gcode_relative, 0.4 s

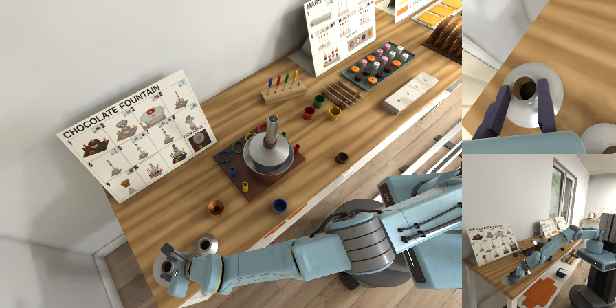R 886 111 811, 79 -24 -56, -29 -96 0, 39. Camera 659 190 1555, 4 -50 -87, -100 4 -7

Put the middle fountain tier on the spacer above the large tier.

G91 G1 X0.0 Y0.2 Z6.6 A0.0 B0.0 C0.0 S0.0
